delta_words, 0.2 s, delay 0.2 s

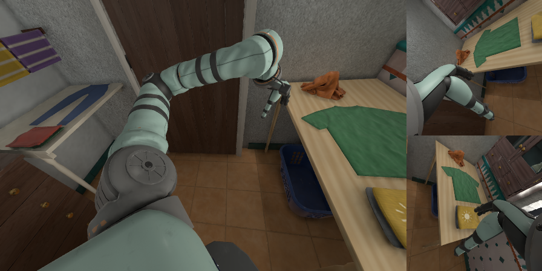R 309 248 51, 0 100 0, 82 0 58, 81, tips 13 -10 103, 18 89 104, 3 90 105. L 188 287 381, 0 100 0, -82 0 -58, 81, tips 13 10 103, 18 -89 104, 3 -89 105. Base. Head 55 40. Camera 1351, -9 70 71, 99 12 0

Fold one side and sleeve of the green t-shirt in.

R right 1 L right 1 B572600414
